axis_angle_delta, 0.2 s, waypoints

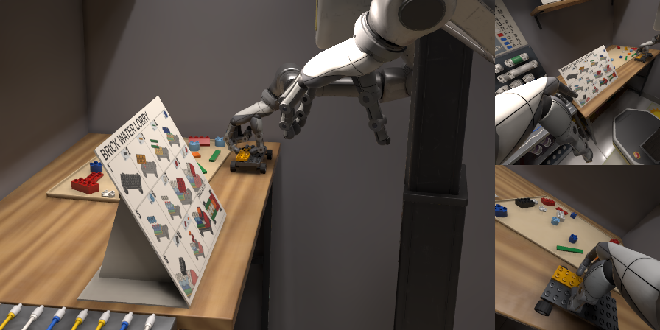R 385 -334 42, 1 11 -99, 100 9 2, 14, tips 16 28 122, 18 69 123, 7 48 72, -11 45 64. L 29 500 345, -7 -33 -94, -98 19 0, 104, tips 9 10 133, 25 -112 135, 6 -113 135, -11 -113 131. Base. Camera -87 1430 578, 24 -92 -30, -97 -26 2

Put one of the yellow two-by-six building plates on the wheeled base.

right position: -0.2 0.0 -0.2; rotation: 0.52 0.85 0.01 0.1; gripper: 0.0; thumb: 0.0 0.8 -0.1; index: 0.1 -0.6 -0.2; middle: 0.0 0.0 -0.2; ring: 0.0 0.1 -0.3
left position: 0.1 0.0 0.0; index: 0.0 0.0 0.0
base: 0.0 0.0 0.0
